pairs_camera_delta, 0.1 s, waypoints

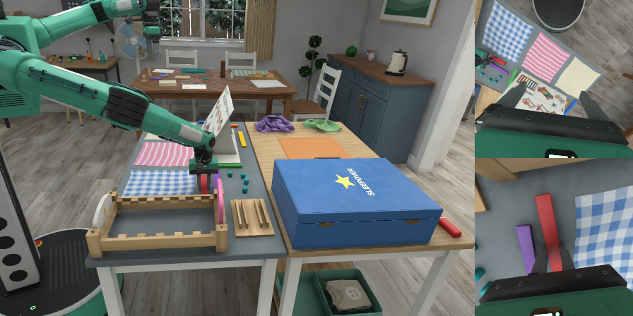R -135 117 1213, -4 89 46, -99 3 -15, 24. L -367 -446 1315, -4 88 47, -47 -43 77, 110. Base. Camera 688, 4 -88 -47

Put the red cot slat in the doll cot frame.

R: position x=+1 y=-26 z=-14 rotation rx=+0.0 ry=+0.1 rz=-0.2 grip=-24 | L: position x=+0 y=+0 z=+0 rotation rx=+0.0 ry=+0.0 rz=-0.1 | base forward=+0 left=+0 turn_left=+0.0
